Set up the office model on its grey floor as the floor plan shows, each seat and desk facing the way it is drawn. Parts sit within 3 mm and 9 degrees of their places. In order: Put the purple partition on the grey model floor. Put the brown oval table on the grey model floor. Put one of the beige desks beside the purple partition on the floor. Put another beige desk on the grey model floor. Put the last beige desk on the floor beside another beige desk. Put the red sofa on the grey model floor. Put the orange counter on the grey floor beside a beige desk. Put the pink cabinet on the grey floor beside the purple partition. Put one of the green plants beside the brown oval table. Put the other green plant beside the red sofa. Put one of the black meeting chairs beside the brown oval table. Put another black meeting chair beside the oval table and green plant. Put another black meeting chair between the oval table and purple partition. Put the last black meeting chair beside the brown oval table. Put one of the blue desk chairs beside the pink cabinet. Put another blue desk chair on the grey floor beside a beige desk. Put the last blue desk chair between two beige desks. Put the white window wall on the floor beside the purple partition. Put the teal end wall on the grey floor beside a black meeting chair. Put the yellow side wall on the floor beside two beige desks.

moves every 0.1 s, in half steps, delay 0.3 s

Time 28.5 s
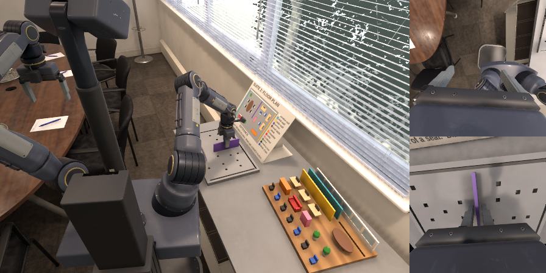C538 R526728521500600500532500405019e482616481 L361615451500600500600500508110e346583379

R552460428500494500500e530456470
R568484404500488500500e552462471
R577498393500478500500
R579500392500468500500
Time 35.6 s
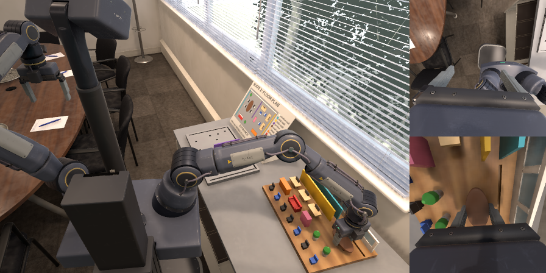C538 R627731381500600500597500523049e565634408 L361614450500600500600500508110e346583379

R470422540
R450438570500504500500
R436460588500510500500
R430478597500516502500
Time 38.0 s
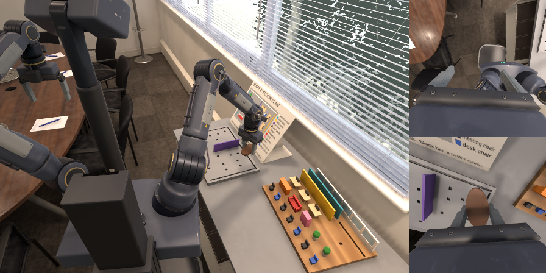C538 R547712495501600499565499424049e500598466 L361615451500600500600500508110e346582379

R428500601500532500500
R430502599500528500500e442550539
R430508597502522500500e451554536
R428520597502516502500e463564537
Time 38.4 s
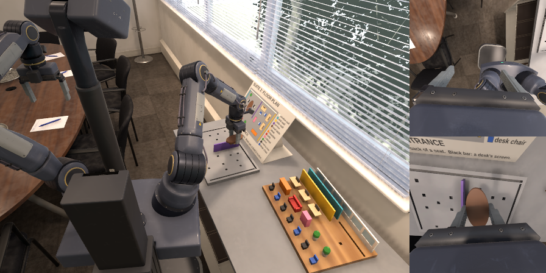C538 R531712517501600499544499410049e486605474 L361615451500600500600500508110e346583379

R440536583502510502500
R460554559502504500500
R477556533
R492544511
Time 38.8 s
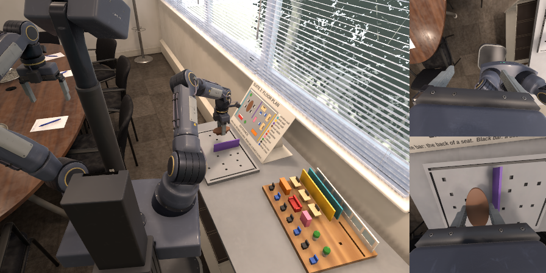C538 R516717537500600499533499405049e477619482 L361615451500600500600500508110e346583379

R500526500
hold
R502500498
hold
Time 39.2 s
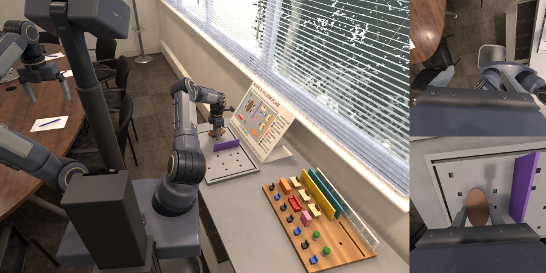C538 R513726542500600500532500405049e477626485 L361615451500600500600500508110e346583379

hold
hold
hold
R503498496
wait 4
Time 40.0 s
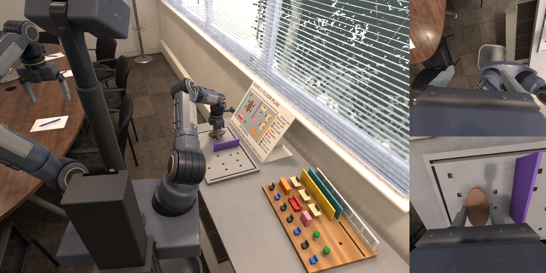C538 R513727542500600500532500405049e478627485 L361615451500600500600500508110e346583379

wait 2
R500504498500500498500
R500510498
R500512498500500498500
R500512498
R500514498
R502516498
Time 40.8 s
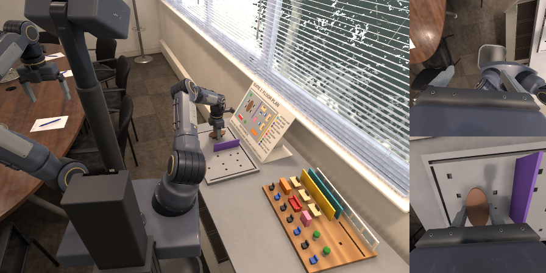C538 R513728542501600500532500405049e477628486 L361615451500600500600500508110e346583379

R502510498
hold
hold
R500500498500500500510
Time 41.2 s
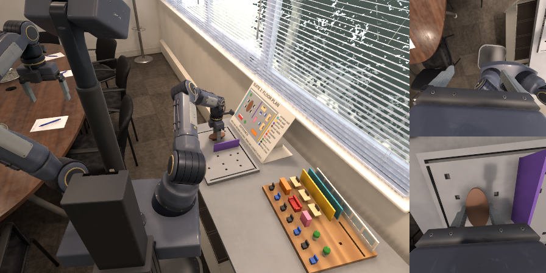C538 R514732542502600500532500405049e477629486 L361615451500600500600500508110e346583379

hold
hold
hold
hold
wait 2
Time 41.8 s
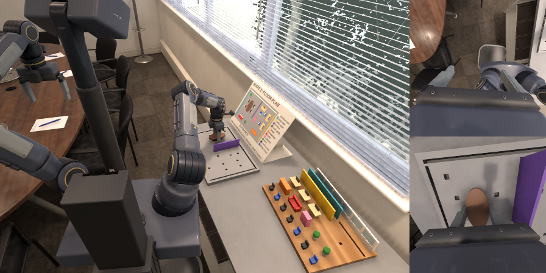C538 R514732542502600500532500405059e478630487 L361615451500600500600500508110e346583379

hold
R500480498
R503460496
R512434487
R526418471
R549420450500494500500e514434470
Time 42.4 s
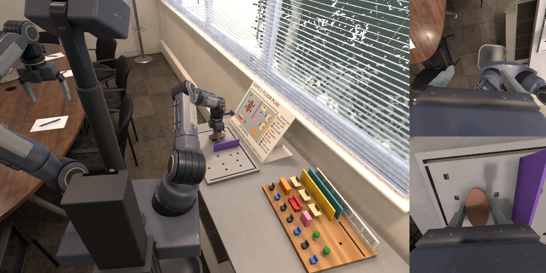C538 R514729542502600500532500405059e477627486 L361615451500600500600500508110e346583379

R572438427500484500500e529436468
R586460415500470500500
R589480411500456500500
R591492407498448500500
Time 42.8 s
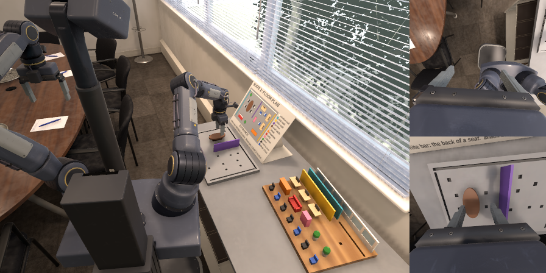C538 R521714534502600500535500406059e481613479 L361615451500600500600500508110e346583379

R591498407498446500500
R589500409500446500500
R589498411500446500500
R591498407498444500500e574486462
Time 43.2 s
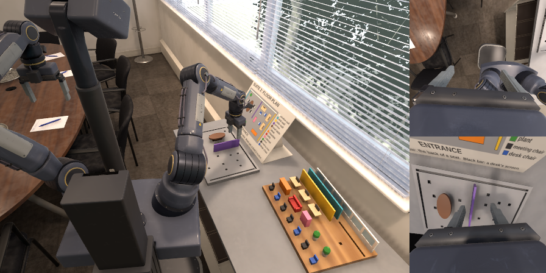C538 R541710514501600501564500423059e496603471 L361615451500600500600500508110e346583379

R587498411498446500500e568494463
R587498411500446500500e568496459
R589498409500446500500
R589498409498446500500
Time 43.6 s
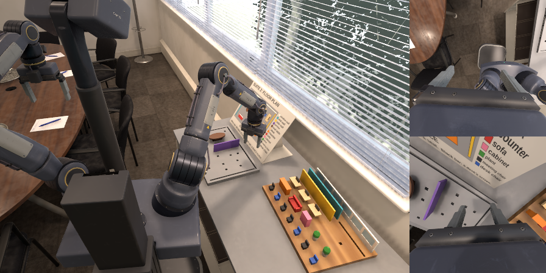C538 R558710497501600501587500451059e509600464 L361615451500600500600500508110e346583379

R589498409498446500500
R589500411500450500500
R589502409500456500500
R580506418500470500500
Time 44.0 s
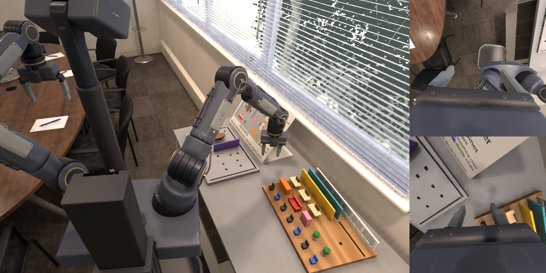C538 R578710478500600500599500490059e524600455 L361615451500600500600500508110e346583379

R563512434500486498500
R540518459
R517522480
R503514494
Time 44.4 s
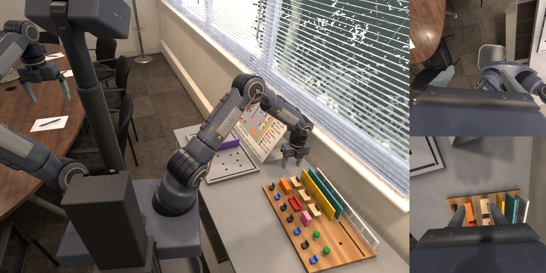C538 R597711459499600500598501521059e537604446 L361615451500600500600500508110e346583379

hold
R498498498
hold
hold
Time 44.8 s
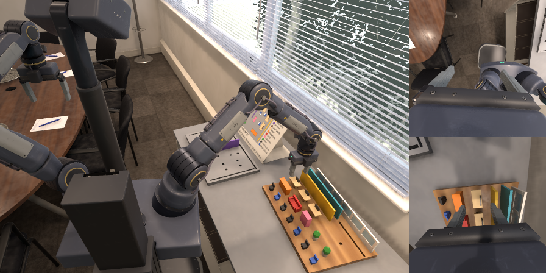C538 R603715453500600500597500523059e542608444 L361615451500600500600500508110e346583379

hold
hold
hold
hold
R498498500
hold
R496498499
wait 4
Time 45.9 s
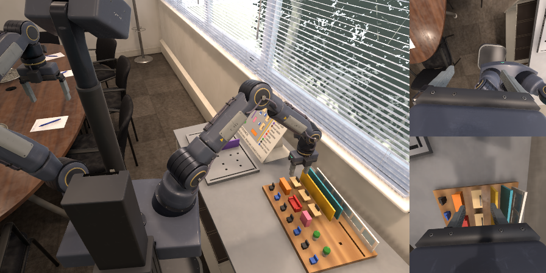C538 R602715453500600500597500523059e541608444 L361615451500600500600500508110e346583379

hold
hold
R500498498500498500486
hold
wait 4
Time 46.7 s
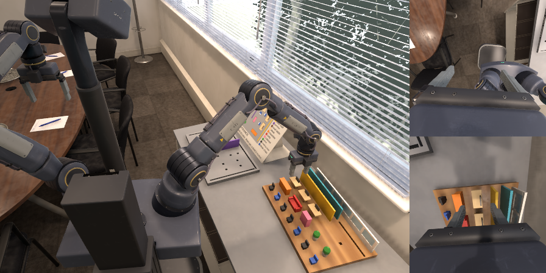C538 R602715453500600500597500523058e541608444 L361615451500600500600500508110e346583379

R498506500
R498518500
R498532498
R498544498e512530514
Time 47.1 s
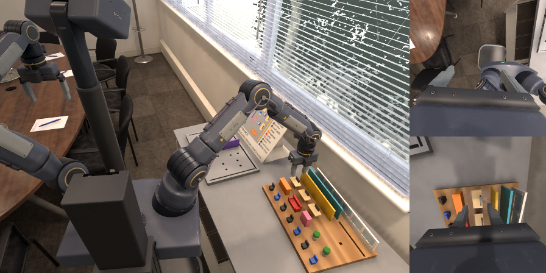C538 R602715453500600500597500523045e541608444 L361615451500600500600500508110e346583379

R498548500
R498546500
R498540498
R500528498
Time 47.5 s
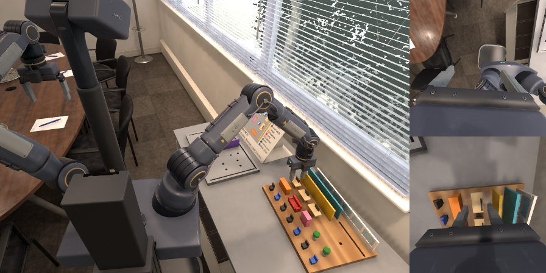C538 R602725454500600500597500523045e544614447 L361615451500600500600500509110e346583379

R498514498
R498504498
hold
hold
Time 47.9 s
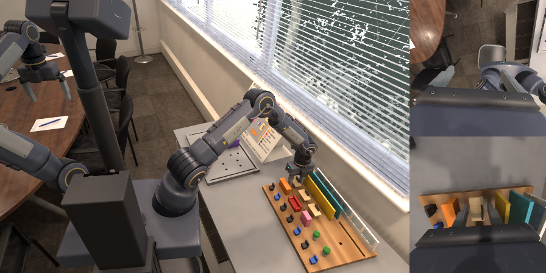C538 R602732453500600500597500523045e546618448 L361615451500600500600500508110e346583379

hold
R498498500500500500460
R498498500500500500460
R500498500500500500460
hold
R498498498
R498498498500500500468
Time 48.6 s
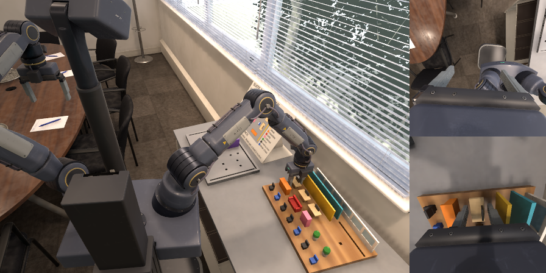C538 R602732454500600500597500523045e546618448 L361615451500600500600500508110e346583379

hold
hold
R498496498
hold
R498486498
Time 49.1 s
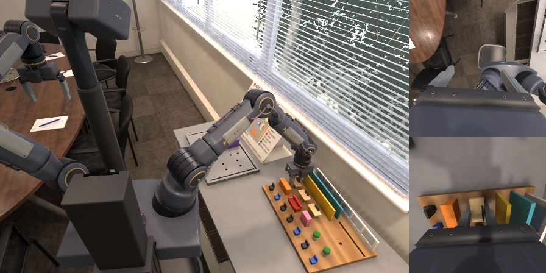C538 R602732453500600500597500523029e547618448 L361615451500600500600500508110e346583379

R498472498
R489454507
R473436523
R449440546
R424462568500498500500
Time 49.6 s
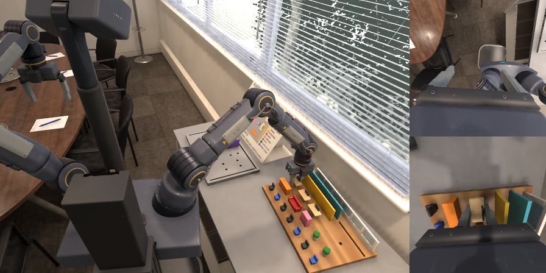C538 R602728453500600500597500523029e544614447 L361615451500600500600500508110e346583379

R410486583500496500500
R405494588500496500500e442478539
R406498586500496500500e444484541
R406500584500494502500e447488537
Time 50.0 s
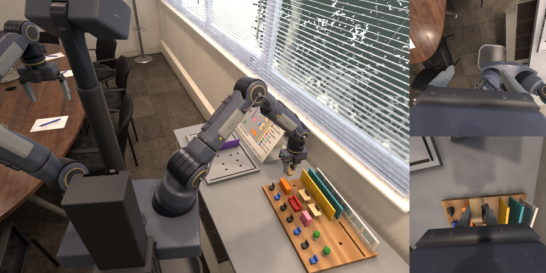C538 R590718465500600500597500524029e533605451 L361615451500600500600500509110e346583379

R406498586500494500500e445492535
R408498586500494500500e445498535
R408500584502494500500e445502537
R406502586502496502500
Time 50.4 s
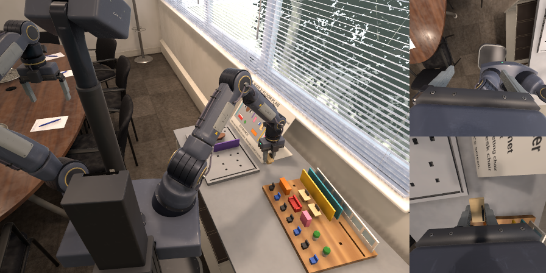C538 R569718485500600500596500528029e521602459 L361615451500600500600500508110e346583379

R415510577500496500500
R429528565
R454538544
R479536517
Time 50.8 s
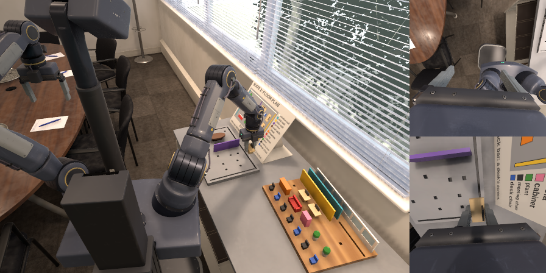C538 R552718501500600500595500531029e512602465 L361615451500600500600500508110e346583379

R496524501
R501510496
hold
R500498498
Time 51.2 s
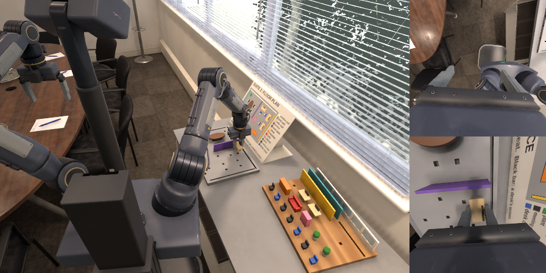C538 R541726511501600499595500532029e506609473 L361615451500600500600500508110e346583379

hold
hold
hold
R502498498
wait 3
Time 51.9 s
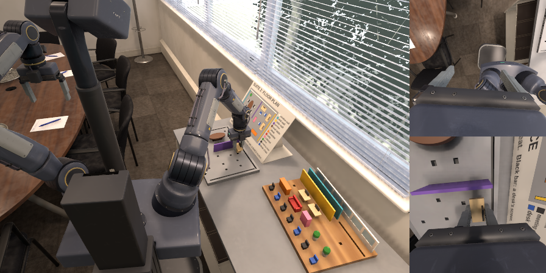C538 R541727511500600500595500532029e507609473 L361615451500600500600500508110e346583379

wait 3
R500504498
R500510498
R500512500
R500512500
R498514498
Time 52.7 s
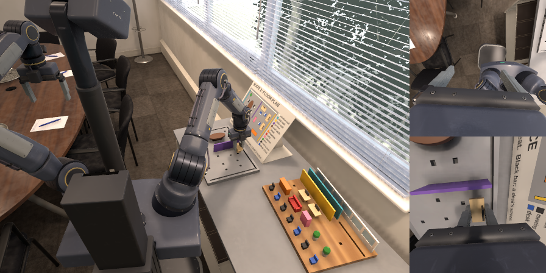C538 R541727511500600500595500532029e507609473 L361615451500600500600500508110e346583379

R498516498
R498512498
hold
hold
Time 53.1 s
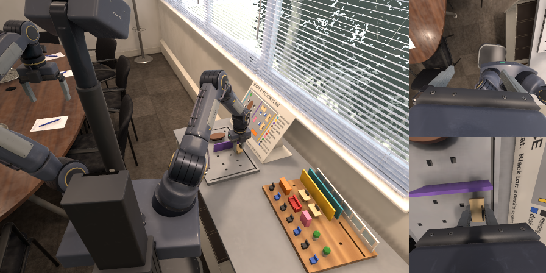C538 R541731511501600500595499532029e508612474 L361615451500600500600500508110e346583379

R498498498500500502515
hold
R498498498500500500500
hold
hold
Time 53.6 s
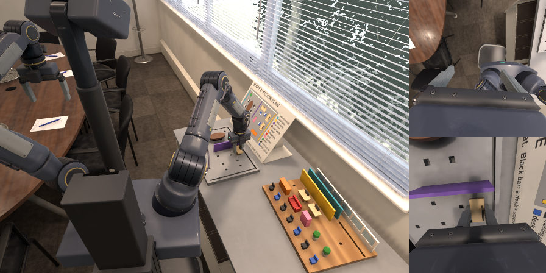C538 R541732511500600500595500532029e508612474 L361615451500600500600500508110e346583379

R500498498
hold
hold
R500482498
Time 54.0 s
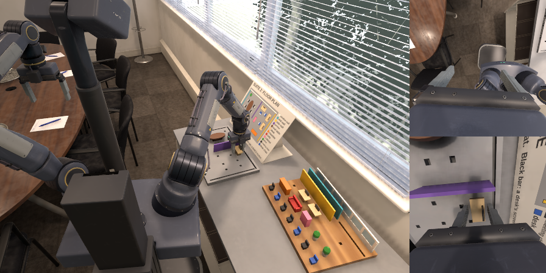C538 R541732511500600500595500532044e508612474 L361615451500600500600500508110e346583379

R500462498
R505438493
R513422482
R536424456
R556438431e521456448
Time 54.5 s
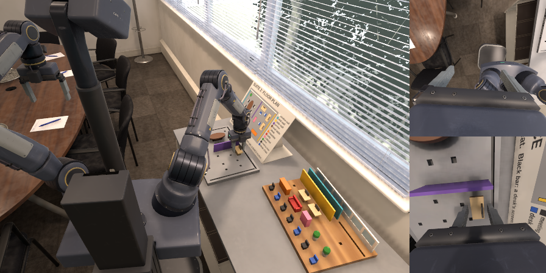C538 R541727511500600500595500532044e507607471 L361615451500600500600500508110e346583379

R572460413500502500500e531468452
R575478411500504500500
R579490408500504500500
R577496408500504500500
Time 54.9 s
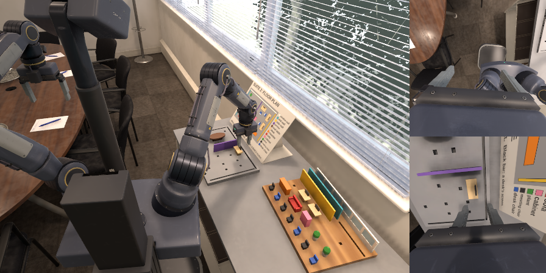C538 R550712500500600500595500532044e511597460 L361615451500600500600500508110e346583379

R577498406500504500500
R577498406500504500500
R579498406500504500500
R577498410500504500500
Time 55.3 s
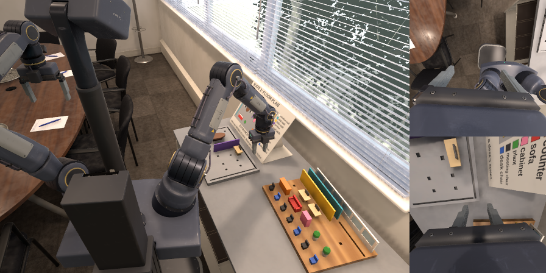C538 R567710481500600500596500529044e521596451 L361615451500600500600500508110e346583379

R575500409500504500500e541516477
R577500406500504500500
R575500407500504500500
R575502409500504498500
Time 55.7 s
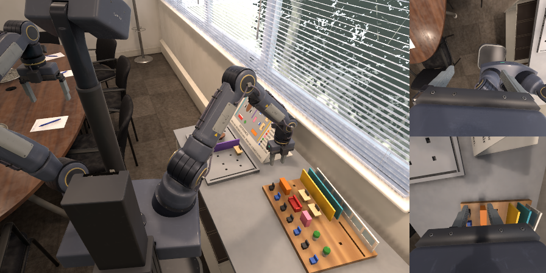C538 R584710461500600500596500526044e531598445 L361615451500600500600500508110e346583379

R567506420
R553512435
R532518460
R512520484
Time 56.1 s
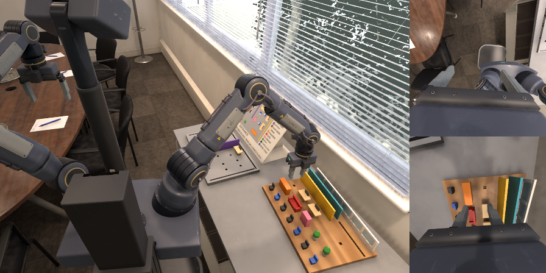C538 R599710443500600500597500524044e539602440 L361615451500600500600500508110e346583379

R503512496498502500500
R498504500
R498500500500500500500
hold
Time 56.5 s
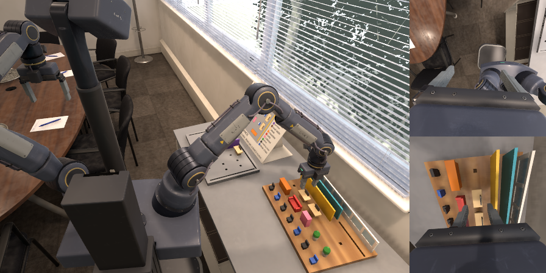C538 R607714434500600501597500524044e545608437 L361615451500600500600500509110e346583379

hold
hold
hold
R496496499
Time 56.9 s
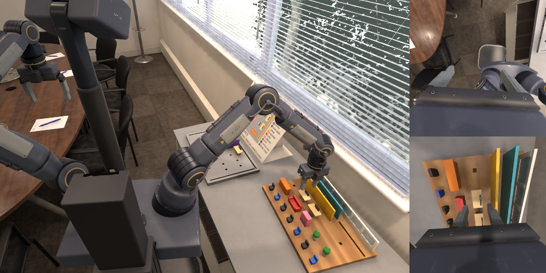C538 R607715434500600500597500523044e546608437 L361615451500600500600500508110e346583379

hold
hold
R498498500
hold
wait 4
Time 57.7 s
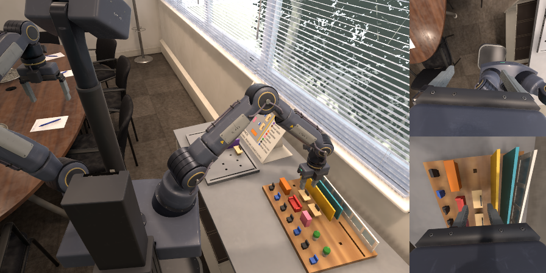C538 R607715434500600500597500523044e545608437 L361615451500600500600500508110e346583379

R498512500
R498528500
R498542498
R498548498
R498550498
R498546500
